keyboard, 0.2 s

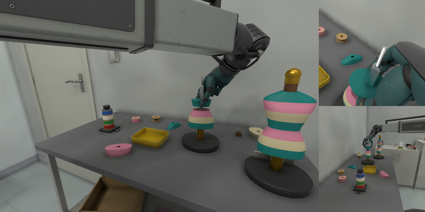R 149 121 523, -41 91 3, 9 1 100, 42, tips 15 15 122, 24 74 123, 6 71 123, -8 28 64, -17 31 56. Base. Camera 1094, -1 25 97, 100 4 0

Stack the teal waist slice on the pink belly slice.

> d1 f11 x15 thumb 0 -4 1 index 0 3 0 middle 0 3 1
